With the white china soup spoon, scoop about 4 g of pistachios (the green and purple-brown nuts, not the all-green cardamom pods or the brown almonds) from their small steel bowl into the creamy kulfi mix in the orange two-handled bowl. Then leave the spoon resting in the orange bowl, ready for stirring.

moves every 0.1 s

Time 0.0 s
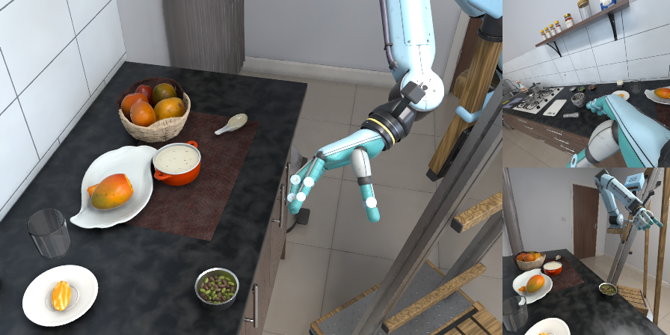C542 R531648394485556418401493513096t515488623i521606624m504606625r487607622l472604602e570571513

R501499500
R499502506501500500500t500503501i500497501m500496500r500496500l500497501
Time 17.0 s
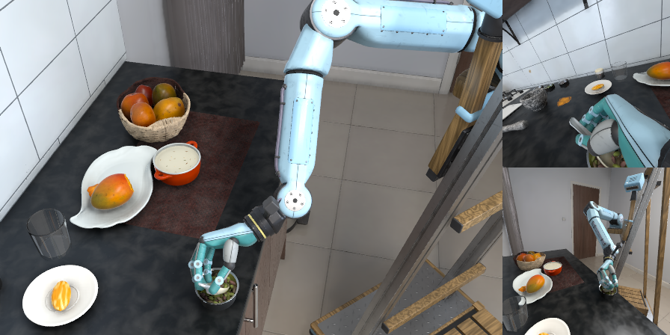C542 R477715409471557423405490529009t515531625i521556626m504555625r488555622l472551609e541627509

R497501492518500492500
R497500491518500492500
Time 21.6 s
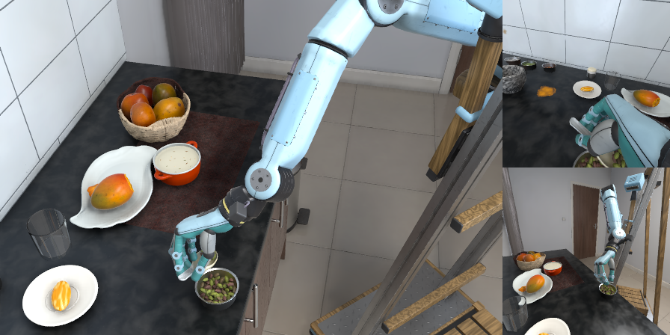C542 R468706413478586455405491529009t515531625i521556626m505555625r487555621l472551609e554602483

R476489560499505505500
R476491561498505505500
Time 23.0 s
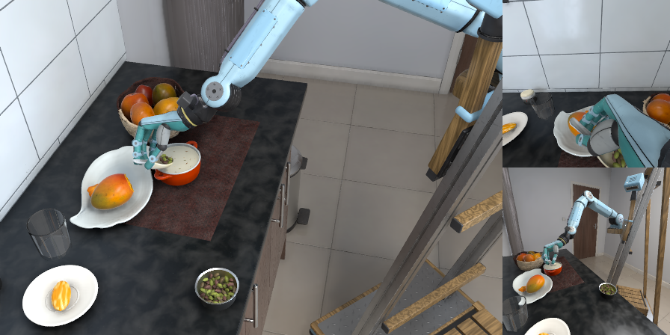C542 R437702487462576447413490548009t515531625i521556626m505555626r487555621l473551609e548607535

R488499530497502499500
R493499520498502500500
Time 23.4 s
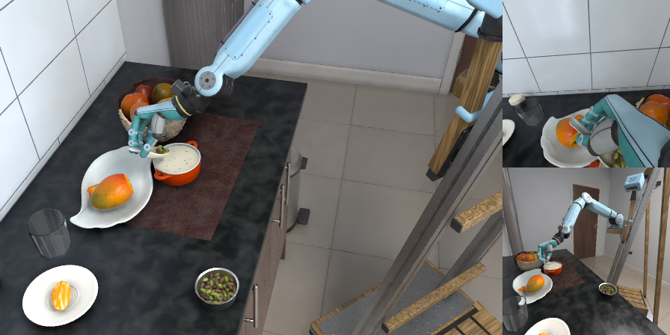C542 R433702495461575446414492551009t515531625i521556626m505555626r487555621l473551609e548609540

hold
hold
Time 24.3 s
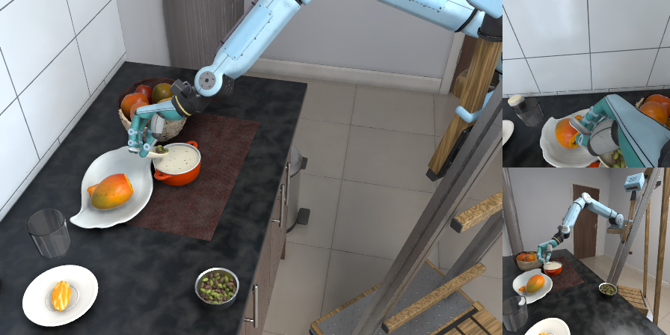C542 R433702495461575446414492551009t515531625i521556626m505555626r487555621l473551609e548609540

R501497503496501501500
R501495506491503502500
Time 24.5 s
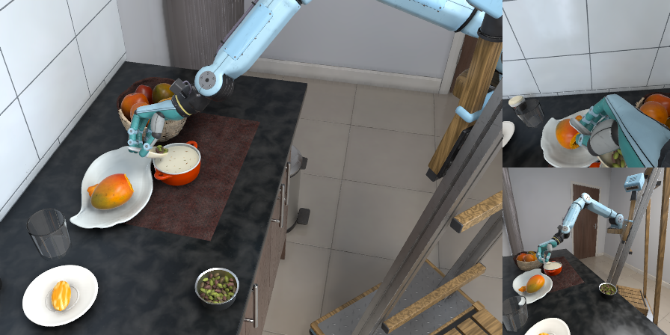C542 R433701496460573444415493552009t515531625i521556626m505555626r487555621l473551609e548610541

R502494511486506504500
R502492512483507506500
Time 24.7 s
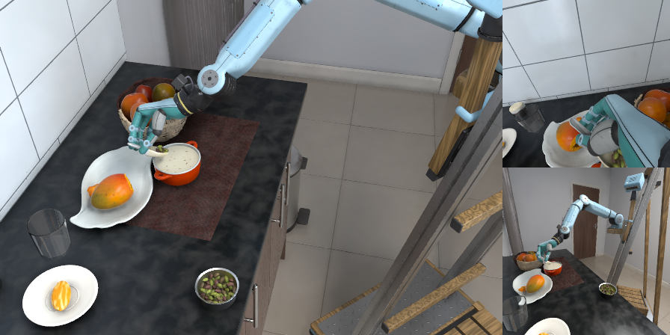C542 R433700498456567440417496555009t515531625i521556626m505555626r487555621l473551609e549612547

R502491514481508507500
R502491515480508508500e510540551
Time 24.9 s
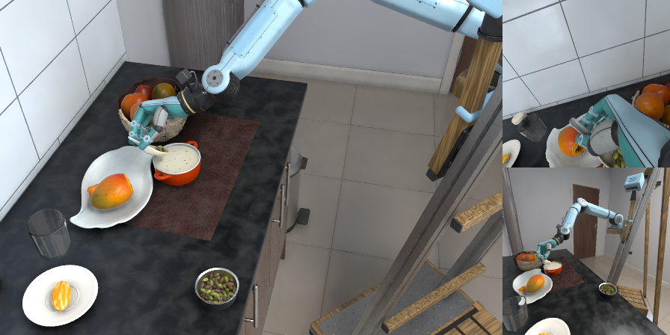C542 R433699500451558435420499560009t515531625i521556626m505555626r487555621l473551609e550618556

R504492515480509508500e511544548
R504493516480510508500
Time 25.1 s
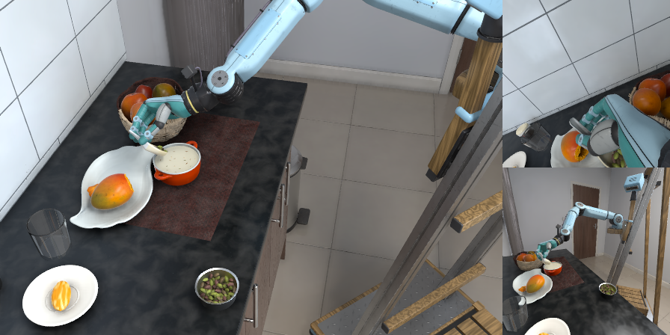C542 R433697502444547432423502564009t515531625i521556626m505555626r487555621l473551609e552625564

R505493516481510509500
R506495517482510509500m500498499r501498499l499500500
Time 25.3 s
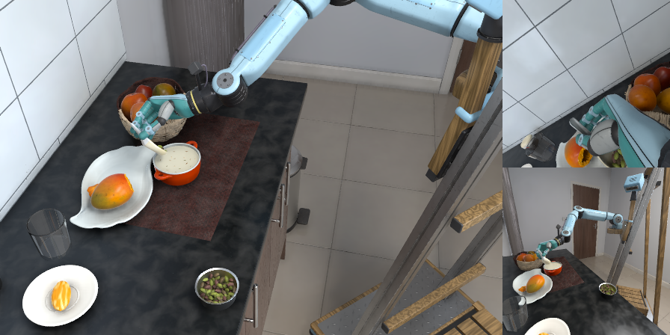C542 R434696505437536431427506569009t515531625i521556626m505555625r487555621l473551609e554632571

R507496517482510510500
R508497516482511510500
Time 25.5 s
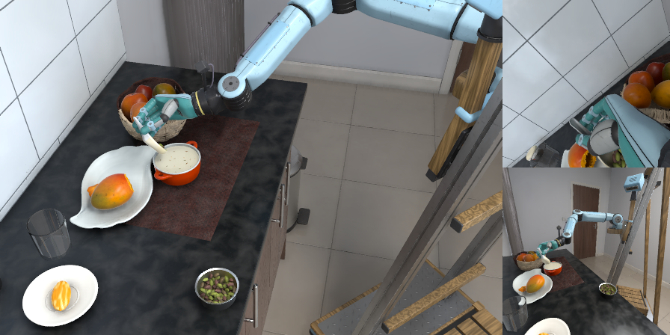C542 R435695509431525432432509572009t515531625i521556626m504555625r488556621l472551609e557640576

R509499515482511510500
R510500515483512510500
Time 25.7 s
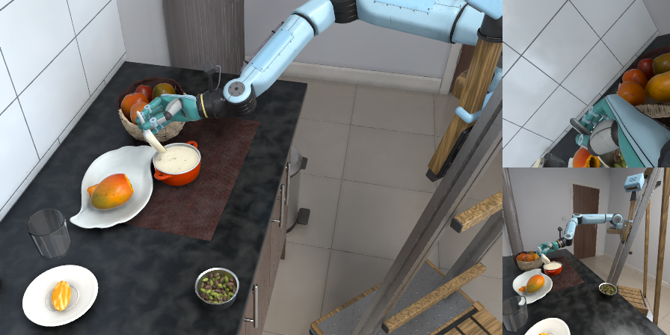C542 R436694512425513435436513576009t515531625i521556626m504555625r488556621l472551609e559648580

R511501514483512510500
R511502514484512511500
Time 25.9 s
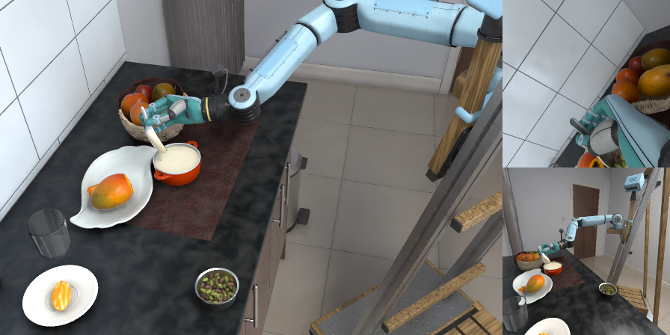C542 R438694514420502440441517579009t515531625i521556626m504555625r488556621l472551609e561656582

R512503512484512511500
R513504512485513511500
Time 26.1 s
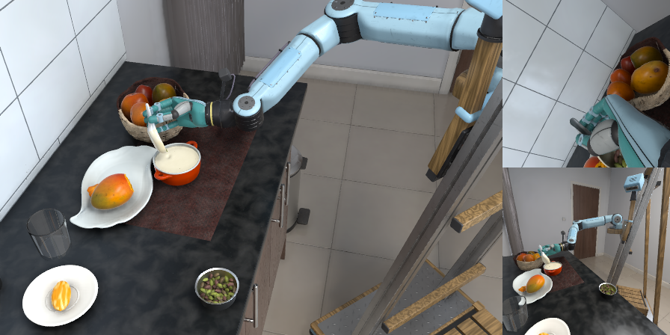C542 R439694517416491446446521581009t515531625i521556626m504555625r488556621l472551609e563664583

R514504511485514511500
R514505510485514511500
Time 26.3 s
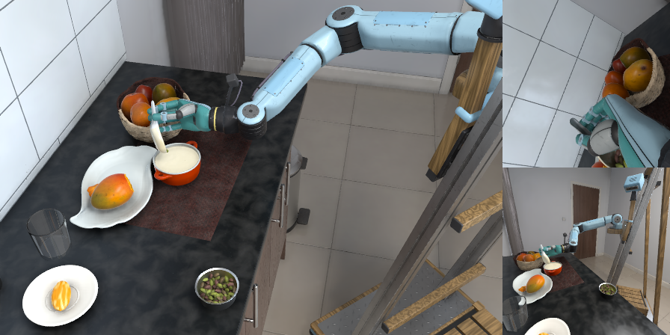C542 R442695520413481455452525584009t515531625i521556626m504555625r488556621l472551609e565672582

R514506509486514511500r500499499l501500500e507542487
R515506508486514512500
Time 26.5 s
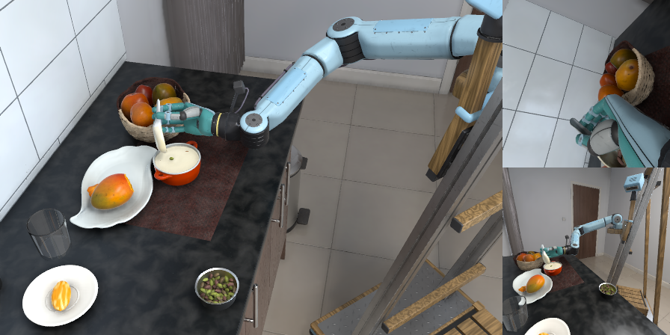C542 R444696522411472464457529585009t515532625i521556626m504555625r488556621l473551609e566679580

R516507507487515512500
R516507506487515512500e499525480
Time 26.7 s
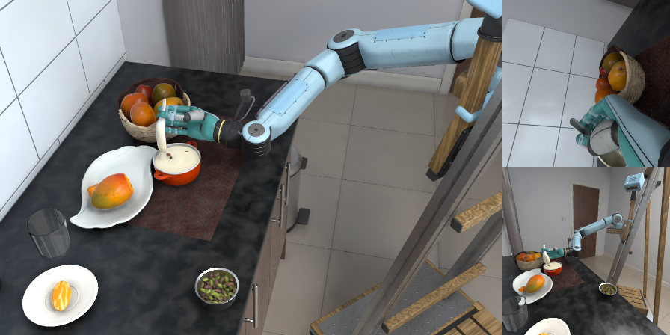C542 R447697523410463475462533587009t515532625i521556626m504555625r488557621l473551609e567686577

R514507504489513510500e494513482
R511505503491510508500e493507484
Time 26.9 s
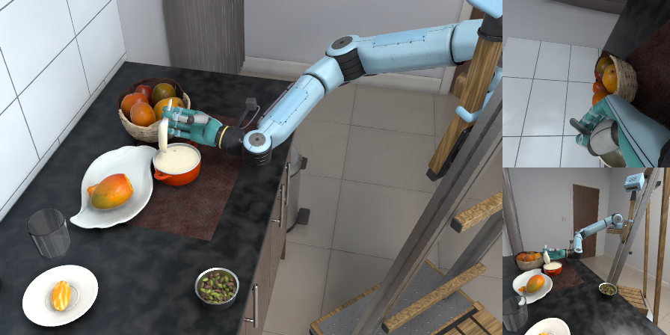C542 R449698525411456485467537587009t515532625i521556626m504555625r488557621l473551609e566689574

R507503502495506505500t501513496r500499500l499500500
hold
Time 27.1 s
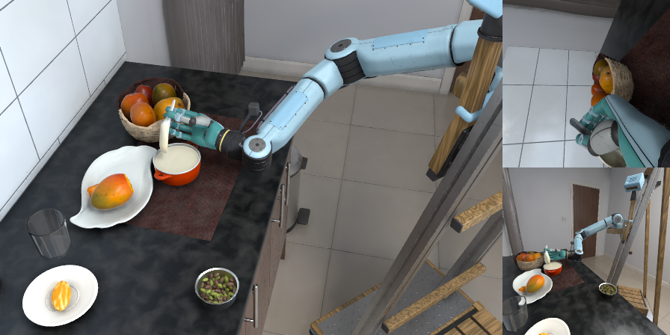C542 R450698525412453489469538587009t515532625i521556626m504555625r488557621l473550609e565690572

R501499500499501501500
hold
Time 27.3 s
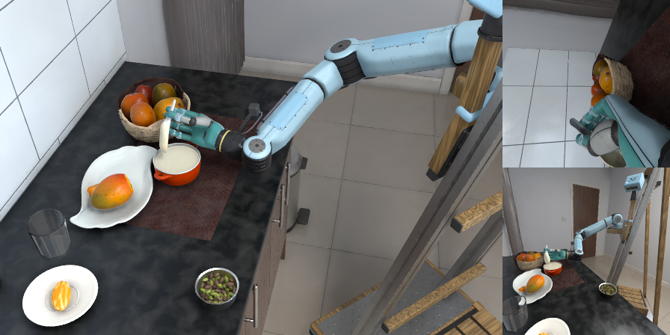C542 R450698525412453490469539587009t515532625i521556626m504556625r488557621l472551609e565690571

hold
hold
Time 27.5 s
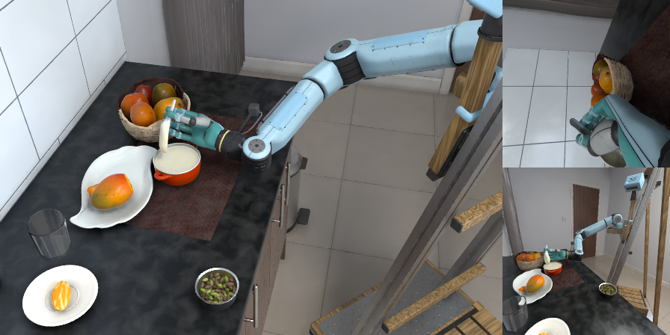C542 R450698525412453490469539587009t515532625i521556626m504556625r488557621l472551609e565690571

hold
hold
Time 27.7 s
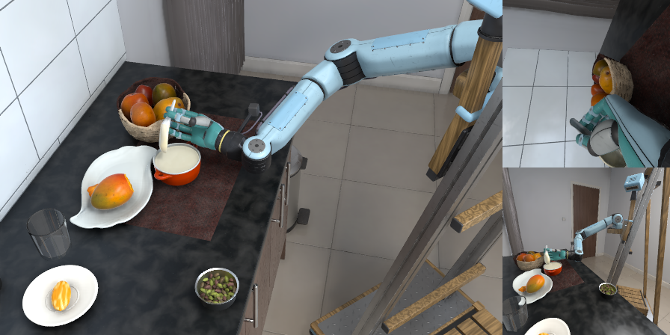C542 R450698525412453490469539587009t515532625i521556626m504556625r488557621l472551609e565690571

hold
hold
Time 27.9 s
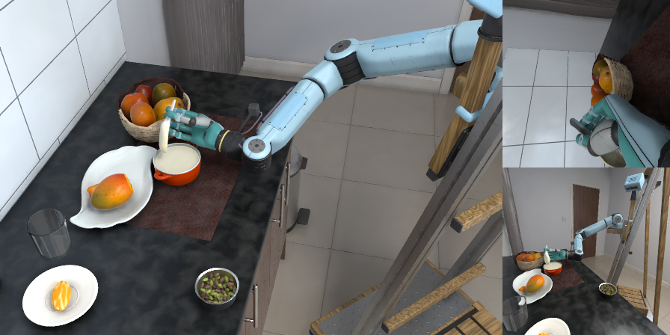C542 R450698525412453490469539587009t515532625i521556626m504556625r488557621l472551609e565690571

R499497500503497498500
R497496499506493496500
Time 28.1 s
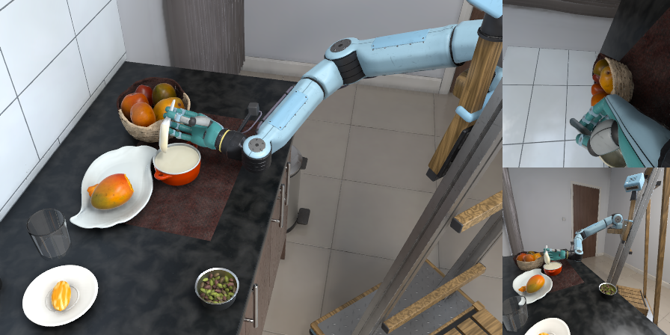C542 R450698525412454487468538587009t515532625i521556626m504556625r488557621l472551609e565690571

R495494498509489494500
R494493495511486493500
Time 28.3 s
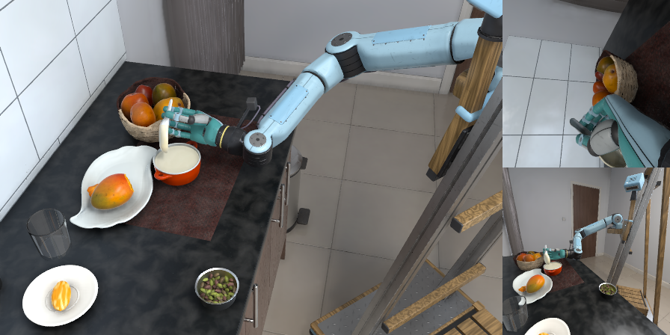C542 R448697524412459479463534587009t515532625i521556626m504556625r488557621l472551609e565687574

R494493494513484492500
R494494493514483492500
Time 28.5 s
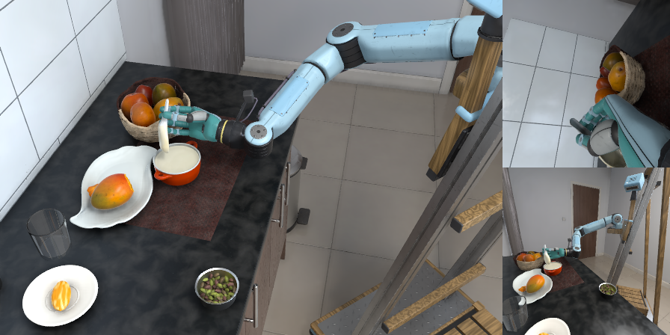C542 R447697523412465467456529585009t515532625i521556626m504556625r488557621l472551609e566682578

R495495491515484492500
R496496490515484492500
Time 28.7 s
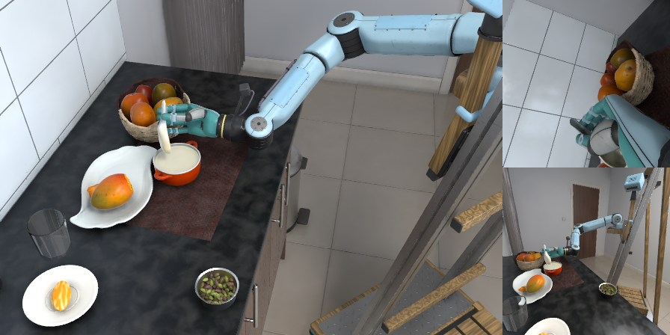C542 R446696521415473456449524583009t515532625i521556626m504556625r488557621l472551609e566676582

R497497488516485492500
R498497488516485493500
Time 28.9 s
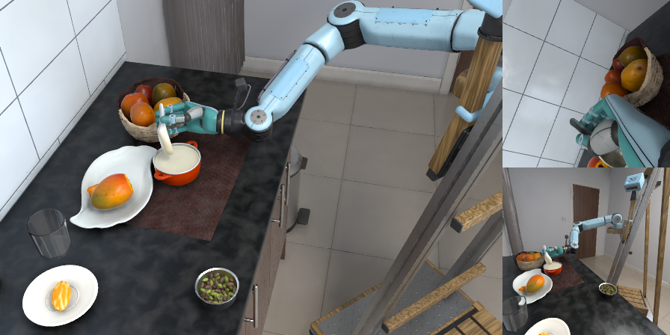C542 R445696518418482446443519580009t515532625i521556626m504556625r488557621l472551609e566670584

R498498486517486494500
R499500486517486494500t502513496m500497499r500498499
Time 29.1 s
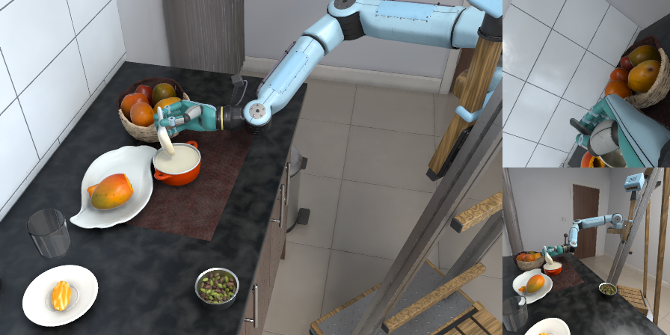C542 R445697516423491437437513576009t515532625i521556626m504556625r488557621l472551609e566664585

R501501484518486495500
R502502484519487496500
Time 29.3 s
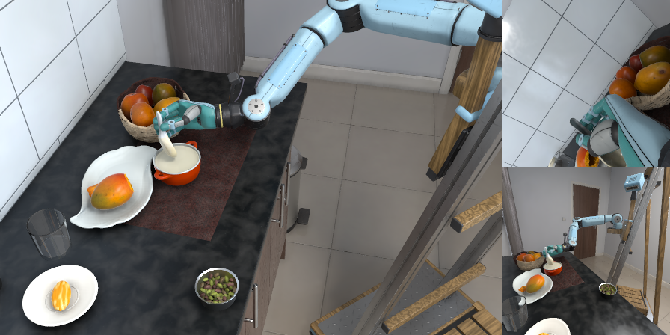C542 R445698513428500430431507572009t515532625i521556626m504555626r487557621l472550609e565658586

R504505483519487496500
R505507483519488497500
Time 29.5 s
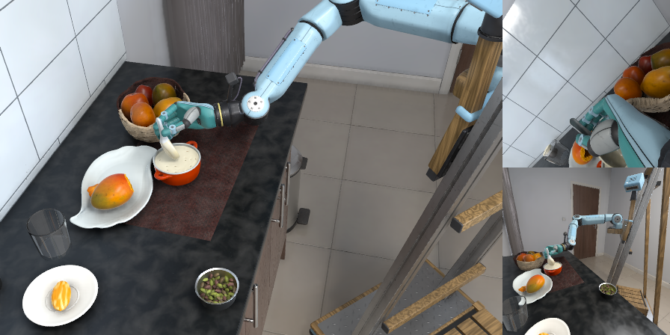C542 R446699509434510426425501567009t515532625i521556626m504555626r487557621l472550609e563652585

R505509483519489497500
R506512484519491498500
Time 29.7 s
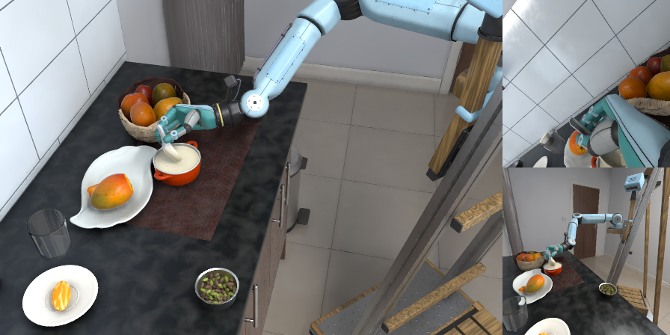C542 R447702506439520423421495561009t515532625i521556626m504555626r487557621l472550609e562648583

R504514486516493497500
R503515489512495497500
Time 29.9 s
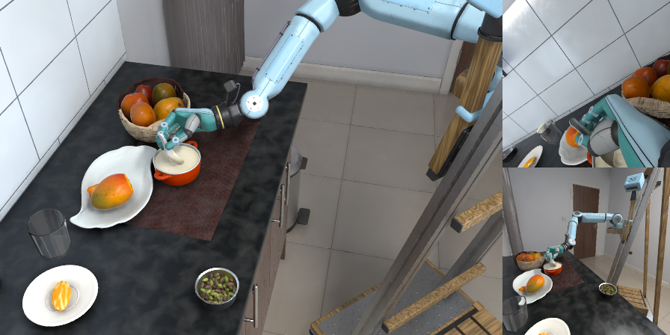C542 R448705504443529423418490557009t515532625i521556626m504555626r487557621l472550609e560644581

R502515492509497497500
R501515495506499497500
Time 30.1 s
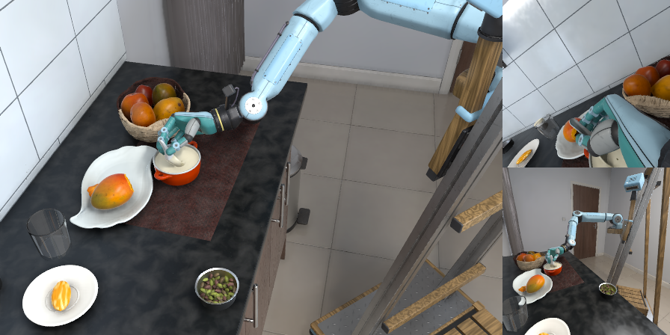C542 R448708503445534424417489555009t515532625i521556626m504555626r487557621l472550609e559643579

R501513496504500497500
R500510498503500498500
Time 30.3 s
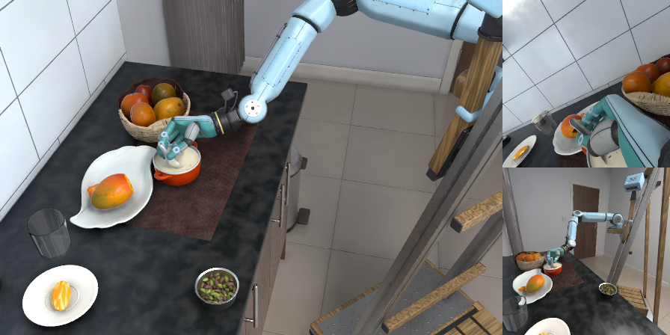C542 R448710502445536425417489555009t515532625i521556626m504555626r487557621l472550609e558642578

R501507499502500498500
R501505499
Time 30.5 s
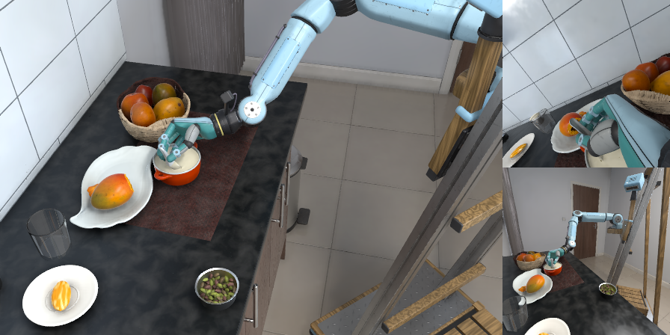C542 R448712502446538425417490555009t515532625i521556626m504555626r487557621l472550609e557642577

hold
R500501499
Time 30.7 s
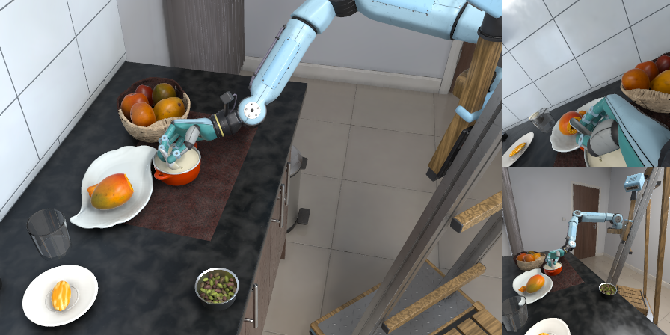C542 R448713502446538425417490555009t515532625i521556626m504555626r487557621l472550609e557643577

hold
R501499499
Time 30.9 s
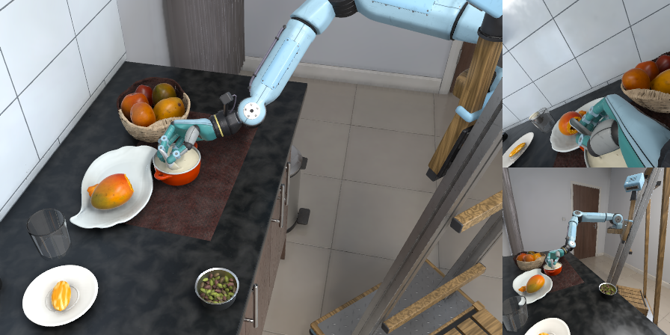C542 R448713502446538425417490555009t515532625i521556626m504555626r487557621l472550609e557643576

hold
hold
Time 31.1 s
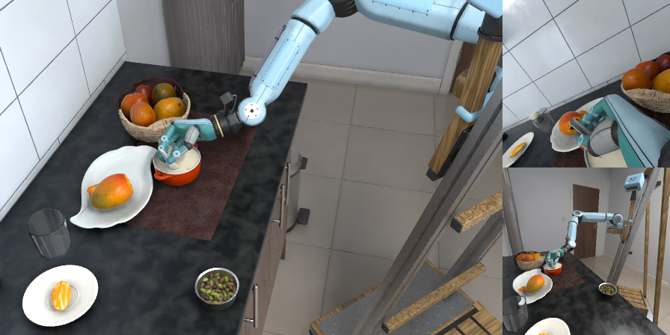C542 R448713502446538425417490555009t515532625i521556626m504555626r487557621l472550609e557643576

hold
hold
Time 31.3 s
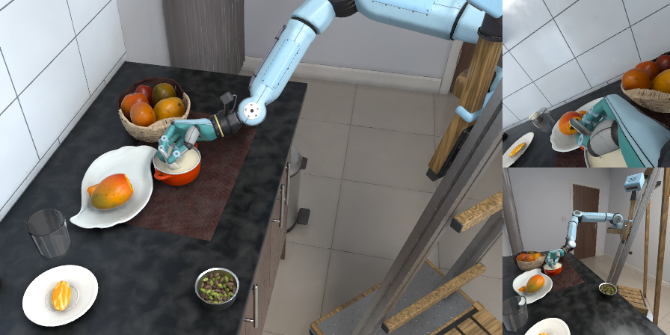C542 R448713502446538425417490555009t515532625i521556626m504555626r487557621l472550609e557643576

hold
R501498500t501506498i500496498m500498499r500499500
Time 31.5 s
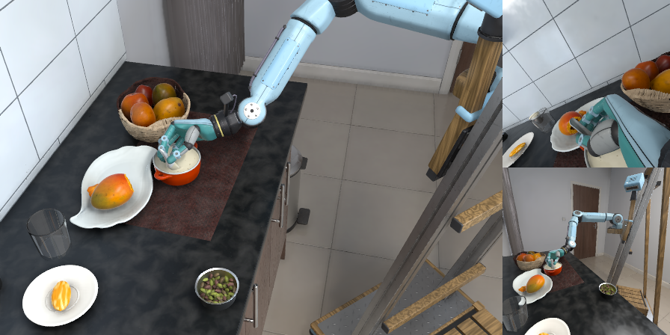C542 R448713502446538425417490555009t515532625i521556626m504555626r487557621l472550609e557643576

R501497500t499500500i500499500m500499500r500499500
R501495500t500499500i500501500m500501500r500501500l500501500
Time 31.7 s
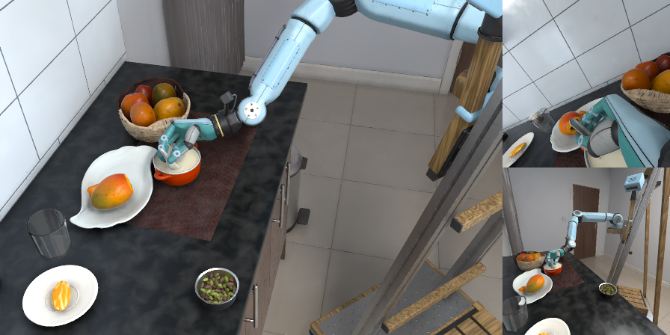C542 R448712502446538425417490555011t515530625i521557626m504555626r487556621l472550609e557642577

R501495499
R501495499i500501500m500502500r500502500l500502500
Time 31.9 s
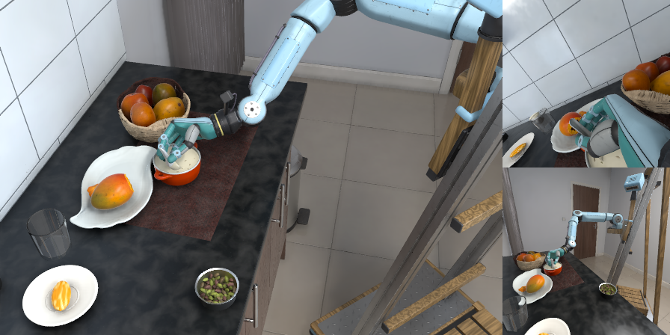C542 R448712502446538425417490555012t515529625i521558626m504556626r487558621l472551609e557642577

R501494500t500499500i500501500m500502500r500502500l500502500
R502489501501500500500t500496500i500505500m500505500r500505500l500505500
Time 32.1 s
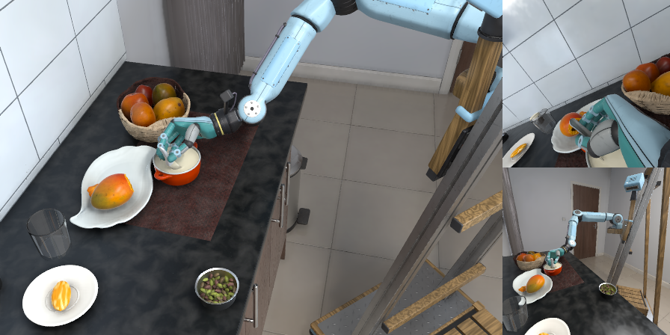C542 R448711502446538425417490555014t515529625i521558626m504558626r487559621l472553609e557641577

R505484503503500498500t500493500i500510499m500510500r500508500l500510500
R510476504507499495500t500492500i500512499m500512500r500511500l500514500
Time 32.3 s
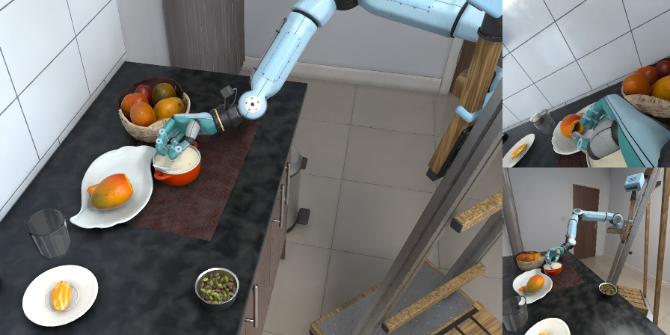C542 R449708503446540426417490555025t515525625i521565626m504564626r487564621l472559609e557638577

R515469504512498491500t500491500i500512500m500512500r500512500l500516501
R518466503516498488500i500508500m500508500l500512501
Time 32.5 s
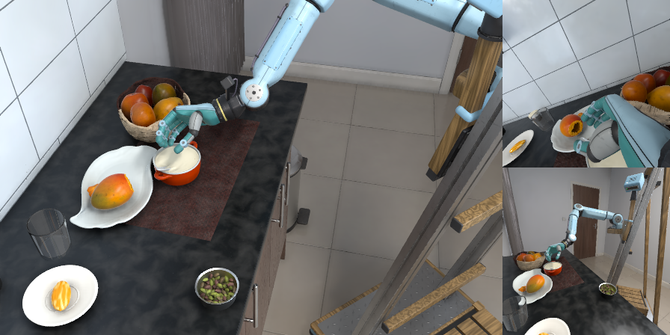C542 R451703504450549429416491553037t515520625i521572626m504572626r487572621l472570610e558627575

R520468502518498486500t500497500l500510500
R520471502518498486500t500500499
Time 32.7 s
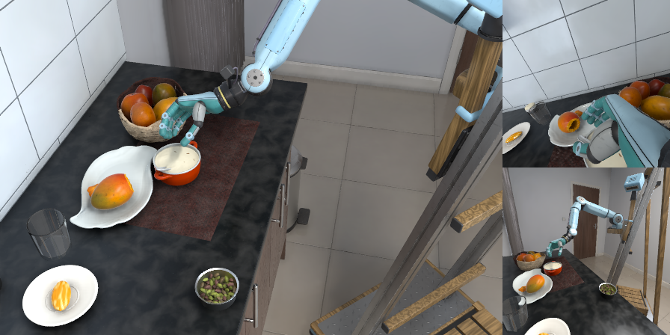C542 R455698504455560434414492551041t515518625i521574626m504574626r487574621l472575610e559611569

R519473502518498485500t500501500
R518474501519497485500t500501500
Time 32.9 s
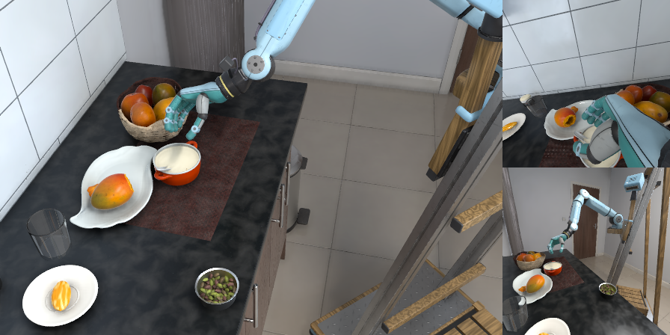C542 R459694505462571440413495549041t515519624i521575626m504574626r487575621l472577609e561598561

R517475499518497486500
R514478499516498488500
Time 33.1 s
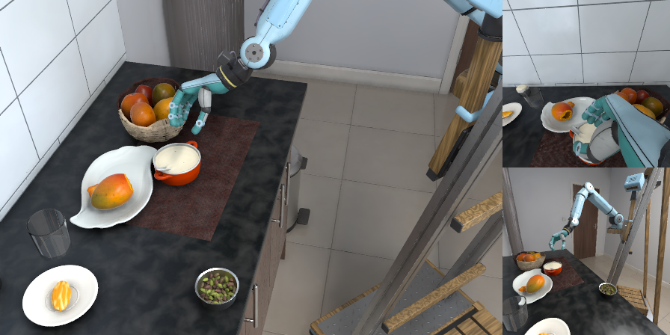C542 R462691505470580448412497547041t515519625i521575626m504574626r487575621l472577609e563586549

R511483499512499491500
R507489500508499494500
